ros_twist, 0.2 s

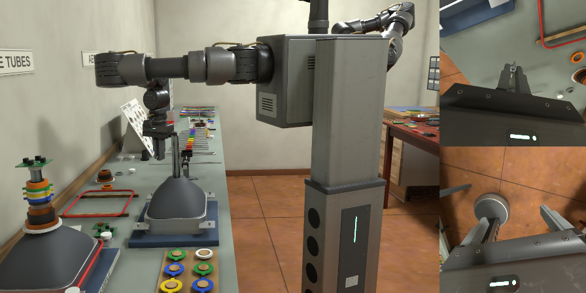R 397 -356 314, 0 -1 -100, 11 -99 1, 110. L 351 459 157, 0 0 -100, 77 64 0, 12. Base. Camera -1028 754 516, 91 -35 -23, -36 -93 -2

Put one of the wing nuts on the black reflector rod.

right_twist: {linear: {x: 0.000, y: 0.000, z: 0.000}, angular: {x: 0.00, y: 0.00, z: 0.00}}
right_gripper: {position: 0.110}
left_twist: {linear: {x: 0.118, y: -0.206, z: 0.003}, angular: {x: -0.04, y: 0.01, z: 0.59}}
left_gripper: {position: 0.000}
cmd_vel: {linear: {x: 0.000, y: 0.000}, angular: {z: 0.00}}
